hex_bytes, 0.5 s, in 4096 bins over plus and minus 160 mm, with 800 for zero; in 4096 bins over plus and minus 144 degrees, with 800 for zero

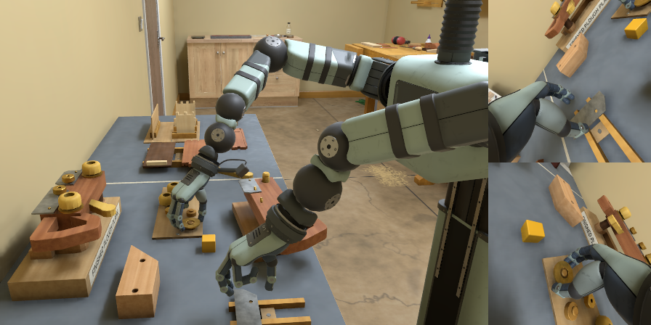R -120 474 830, 0 100 0, -77 0 -64, 40, tips 13 13 104, 20 66 105, 5 65 106, -8 34 54. L 10 433 553, 0 100 0, 99 0 10, 50, tips 12 -8 105, 20 -70 106, 6 -71 105, -9 -34 55. Base. Camera 1357, 0 37 93, 100 0 0

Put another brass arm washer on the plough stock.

81B7A463C8008008008BB800800800800800800800800800800800800800800800800800800614800800800800800800800800800800800800800800800
